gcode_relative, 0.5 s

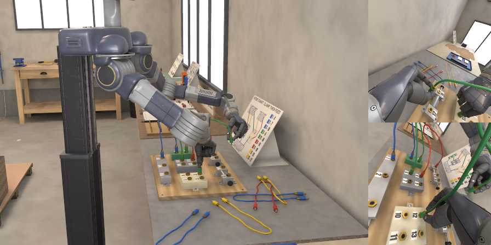R 350 102 949, -7 1 -100, 24 97 -1, 2, tips 16 33 125, 16 56 125, 7 44 65, -9 41 58, -22 40 53. L 482 196 1033, -40 -68 -62, -86 50 0, 1, tips 13 -35 125, 16 -59 126, 7 -45 63, -10 -43 55, -22 -42 51. Base. Camera 385 -1482 1524, -6 97 -25, 100 6 -1

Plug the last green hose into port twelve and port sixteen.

T1 G91 G1 X24.9 Y-17.7 Z51.9 A0.0 B0.0 C0.0 S12.3
T1 M100 (thumb) 0.1 -5.7 0.1
T1 M100 (index) -0.2 7.9 -0.1
T1 M100 (middle) 0.1 -2.1 4.9
T1 M100 (ring) -1.1 -0.2 3.8
T1 M100 (little) -0.3 -0.6 4.0
T2 G91 G1 X-6.8 Y12.2 Z4.2 A-0.3 B1.1 C0.0 S0.0
